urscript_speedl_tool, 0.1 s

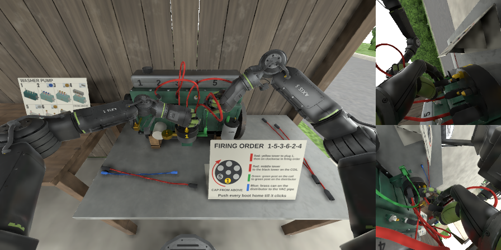R 79 255 426, -78 34 53, -21 66 -72, 12, tips 14 32 124, 24 59 125, 5 61 125, -10 43 56, -22 42 51. L 27 354 441, 63 46 62, -71 3 70, 13, tips 16 -32 124, 24 -59 126, 6 -61 124, -10 -43 56, -22 -42 51. Base. Head 0 41. Camera 676, 0 66 75, 100 0 0

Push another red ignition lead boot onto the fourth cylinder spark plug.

speedl(in_tool([0.000, 0.000, 0.000, 0.00, 0.00, 0.00]), a=5) # right
rq_move(255) # right
set_thumb([0.000, 0.000, 0.000]) # right
set_index([0.000, 0.000, 0.000]) # right
set_middle([0.000, 0.000, 0.000]) # right
set_ring([0.000, 0.000, 0.000]) # right
set_little([0.000, 0.000, 0.000]) # right
speedl(in_tool([0.012, 0.008, 0.007, -0.06, 0.19, 0.11]), a=5) # left
rq_move(255) # left
set_thumb([0.000, 0.000, 0.000]) # left
set_index([0.000, 0.000, 0.000]) # left
set_middle([0.000, 0.000, 0.000]) # left
set_ring([0.000, 0.000, 0.000]) # left
set_little([0.000, 0.000, 0.000]) # left
set_base([0.000, 0.000, 0.00])
set_head([0.00, 0.00])
